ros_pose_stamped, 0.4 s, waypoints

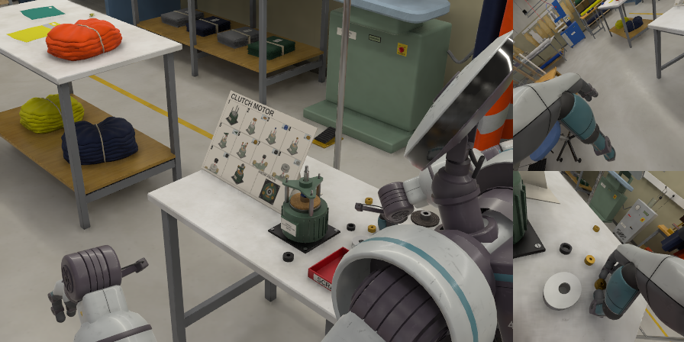R 585 -532 757, -1 0 -100, 49 -87 0, 14, tips 24 33 132, 26 81 133, 9 54 92. L 635 436 1001, 0 0 -100, -100 0 0, 119, tips 21 13 152, 30 -130 154, 6 -130 154. Base. Camera -319 856 1924, 63 -60 -49, -69 -73 0
right_pose: {position: {x: 0.5848, y: -0.5322, z: 0.7573}, orientation: {x: 0.967, y: 0.255, z: -0.004, w: 0.001}}
right_gripper: {position: 0.0136}
right_thumb: {thumb_x: 0.0242, thumb_y: 0.0333, thumb_z: 0.1322}
right_index: {index_x: 0.0261, index_y: 0.0806, index_z: 0.1332}
right_middle: {middle_x: 0.0086, middle_y: 0.0540, middle_z: 0.0918}
left_pose: {position: {x: 0.6348, y: 0.4362, z: 1.0010}, orientation: {x: 0.707, y: -0.707, z: 0.000, w: 0.001}}
left_gripper: {position: 0.1190}
left_thumb: {thumb_x: 0.0214, thumb_y: 0.0135, thumb_z: 0.1519}
left_index: {index_x: 0.0299, index_y: -0.1296, index_z: 0.1536}
left_middle: {middle_x: 0.0058, middle_y: -0.1301, middle_z: 0.1545}
base: {forward: 0.0000, left: 0.0000, turn_left: 0.000}

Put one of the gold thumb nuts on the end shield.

right_pose: {position: {x: 0.5846, y: -0.5325, z: 0.7619}, orientation: {x: 0.967, y: 0.256, z: -0.004, w: -0.001}}
right_gripper: {position: 0.0000}
right_thumb: {thumb_x: 0.0246, thumb_y: 0.0426, thumb_z: 0.1295}
right_index: {index_x: 0.0276, index_y: 0.0701, index_z: 0.1308}
right_middle: {middle_x: 0.0086, middle_y: 0.0545, middle_z: 0.0872}
left_pose: {position: {x: 0.6348, y: 0.4360, z: 1.0010}, orientation: {x: 0.707, y: -0.707, z: 0.000, w: 0.000}}
base: {forward: 0.0001, left: -0.0001, turn_left: 0.000}
